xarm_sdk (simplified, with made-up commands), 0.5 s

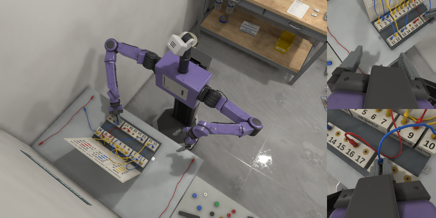R 478 -240 908, 50 48 -72, 70 -71 1, 12. L 415 224 1128, 47 -43 -77, -68 -73 -1, 94. Base. Camera 829 406 2477, -36 -25 -90, -59 81 1
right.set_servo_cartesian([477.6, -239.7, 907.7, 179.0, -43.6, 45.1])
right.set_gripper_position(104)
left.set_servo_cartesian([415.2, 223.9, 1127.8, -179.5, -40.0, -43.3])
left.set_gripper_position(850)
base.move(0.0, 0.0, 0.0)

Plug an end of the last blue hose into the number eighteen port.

right.set_servo_cartesian([477.8, -240.0, 910.6, 179.8, -43.3, 44.9])
right.set_gripper_position(194)
left.set_servo_cartesian([417.9, 223.1, 1127.5, -179.6, -39.8, -43.2])
